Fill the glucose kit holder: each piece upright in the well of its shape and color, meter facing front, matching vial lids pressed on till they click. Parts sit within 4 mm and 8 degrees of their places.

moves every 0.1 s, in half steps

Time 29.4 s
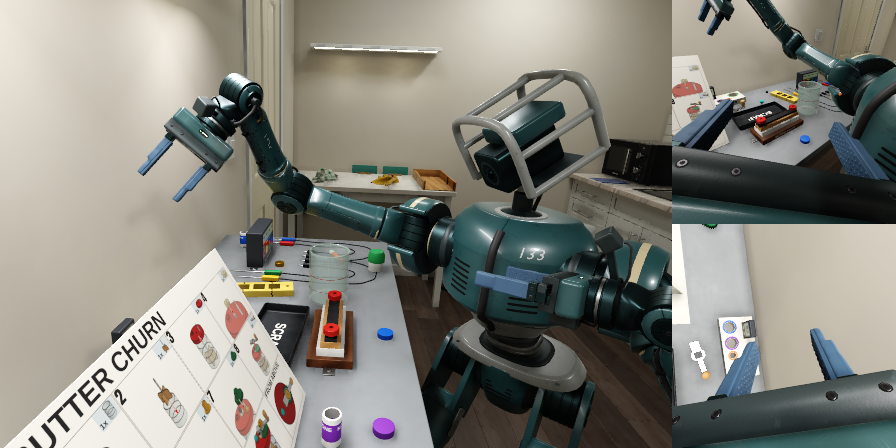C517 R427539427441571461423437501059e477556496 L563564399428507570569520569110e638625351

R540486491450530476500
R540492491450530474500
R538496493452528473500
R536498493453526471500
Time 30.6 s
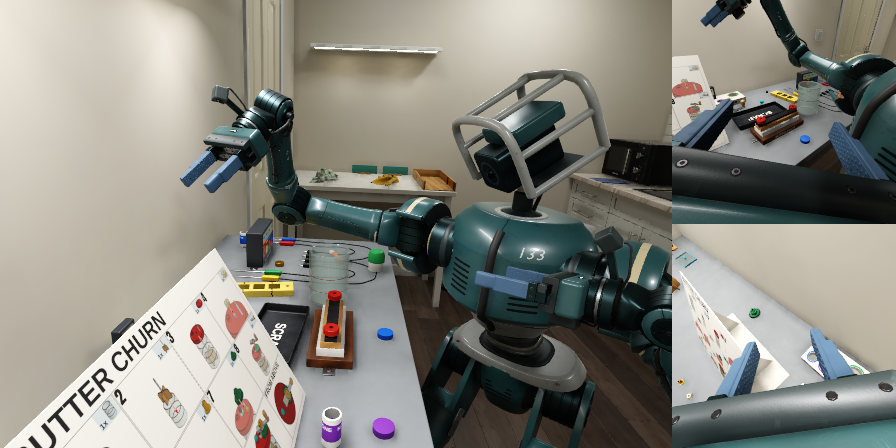C517 R443538424449557436422500563059e477566506 L563564398428507569569520569110e638625351

hold
hold
R500494500e502492502 L500494500e500494500
R500484500e502482502 L500484500e500484500
R500470500e500470502 L500470500e500470500
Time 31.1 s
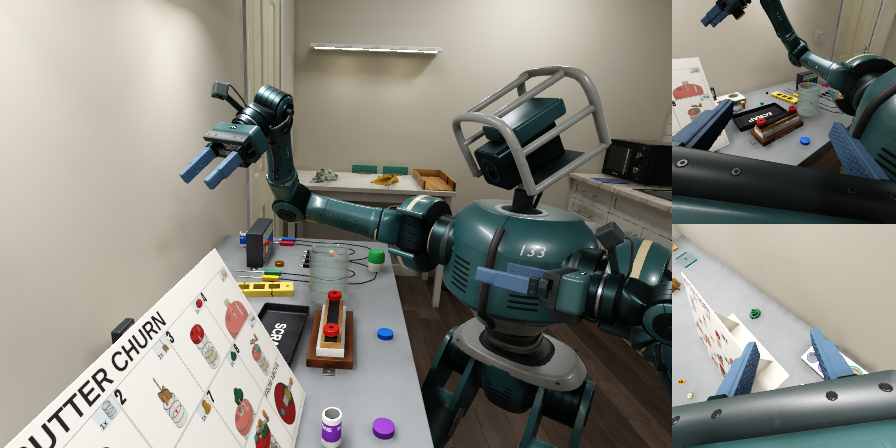C517 R443536424449557436422500563059e477564506 L563562398428507569569520569110e638624350

R500460500e500460500 L500460500e500460500
R500450500e501452496 L500452500e498452498
R500446500e499450494 L500446500e495448493
R500452500e501454496 L500450500e497452495
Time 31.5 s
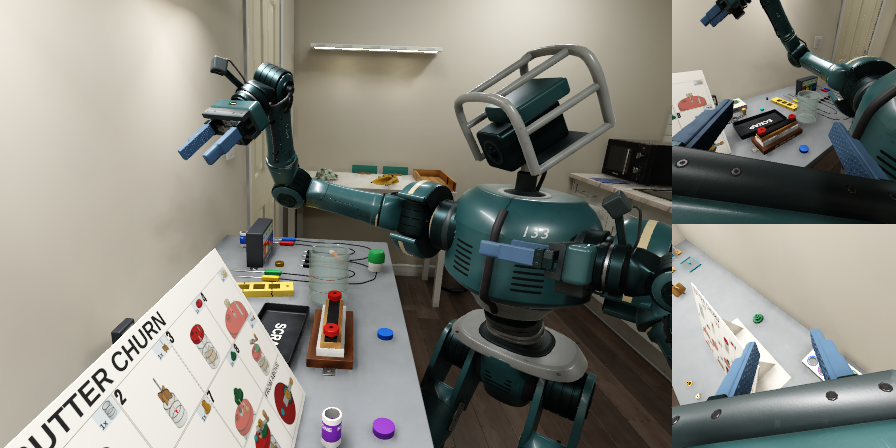C517 R443525424449557436422500563059e477554505 L563551398428507569569520569110e637614350

R500458500e500458500 L500456500e500458500
R500456502e500456500 L500456500e500456500
R500454502e500454500 L500456500e500456500
R500458500e500458500 L500460500e502458502
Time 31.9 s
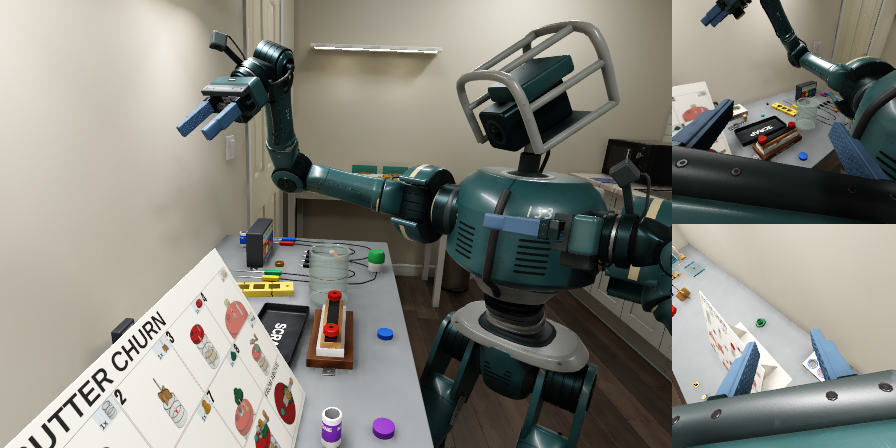C517 R443516424449557436422500563059e477545505 L563542398428507570569520569110e637604349

R500460500e500458500 L500460500e502460502
R500458500e500458500 L500458500e500458500
R500458500e500456500 L500456500e500458500
R500456500e500456500 L500456500e500456500
